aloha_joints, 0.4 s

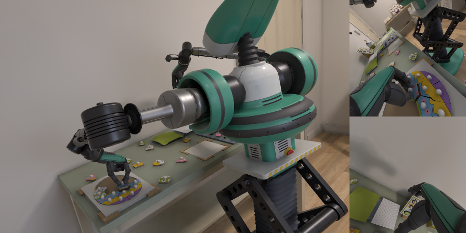R joints 106 25 -78 83 -115 86 -124, 604 -48 1122, 0 0 -100, 100 0 0, 96, tips 15 -12 123, 21 106 124, 4 106 125, -13 107 122, -28 104 102. L joints 69 107 -82 104 132 -74 -101, 292 449 895, -2 0 -100, -7 100 1, 6, tips 15 -36 124, 23 -57 125, 6 -56 125, -10 -41 61, -22 -40 55. Torso joints 253. Base. Camera -553 618 1354, 85 -44 -28, -50 -85 -17
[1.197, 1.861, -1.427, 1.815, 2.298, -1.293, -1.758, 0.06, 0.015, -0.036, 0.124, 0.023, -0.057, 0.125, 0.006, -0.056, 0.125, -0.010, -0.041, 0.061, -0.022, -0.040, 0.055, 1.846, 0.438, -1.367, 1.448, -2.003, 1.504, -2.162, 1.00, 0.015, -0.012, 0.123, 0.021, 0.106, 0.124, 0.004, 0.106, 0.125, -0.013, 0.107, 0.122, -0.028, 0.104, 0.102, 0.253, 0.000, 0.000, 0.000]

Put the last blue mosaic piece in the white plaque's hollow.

[1.194, 1.845, -1.438, 1.794, 2.307, -1.295, -1.789, 0.00, 0.015, -0.039, 0.123, 0.023, -0.056, 0.124, 0.006, -0.054, 0.124, -0.011, -0.041, 0.061, -0.021, -0.040, 0.055, 1.846, 0.438, -1.367, 1.448, -2.003, 1.504, -2.162, 1.00, 0.015, -0.012, 0.123, 0.021, 0.106, 0.124, 0.004, 0.106, 0.125, -0.013, 0.107, 0.122, -0.028, 0.104, 0.102, 0.253, 0.000, 0.000, 0.000]
